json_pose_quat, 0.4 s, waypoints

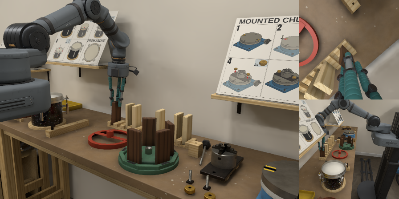R 646 153 119, 0 8 -100, 0 100 8, 28. Base. Camera -251 -704 414, 79 58 -22, 59 -81 1
{"arm": {"position": [0.646, 0.153, 0.119], "rotation": [0.001, -0.001, -0.999, -0.042], "gripper": 0.028}, "base": [0.000, 0.000, 0.000]}

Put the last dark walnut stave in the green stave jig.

{"arm": {"position": [0.640, 0.142, 0.160], "rotation": [0.002, 0.000, -0.999, -0.052], "gripper": 0.018}}
